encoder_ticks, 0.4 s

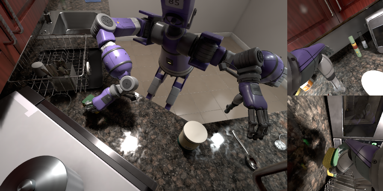R joints 139 14 -122 94 -123 94 -119, 595 -141 75, 4 -77 -64, 100 5 0, 38, tips 14 16 125, 21 71 126, 4 69 126, -12 61 122. L joints 136 95 -72 134 57 -88 65, 437 417 252, 39 16 -91, -76 -50 -41, 96, tips 15 21 118, 21 -114 119, 4 -116 120, -12 -116 117. Torso joints 391. Camera 826 252 667, -55 -30 -78, -55 83 7
3631,2204,660,3118,650,3114,697,38,14,16,125,21,71,126,4,69,126,-12,61,122,3596,3130,1223,3571,2696,1048,2785,96,15,21,118,21,-114,119,4,-116,120,-12,-116,117,391

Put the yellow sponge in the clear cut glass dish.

3662,2328,621,3109,585,2975,579,23,15,26,124,21,66,125,4,65,125,-12,61,122,3596,3130,1223,3570,2696,1048,2785,96,15,21,118,21,-115,119,4,-115,120,-12,-115,117,391
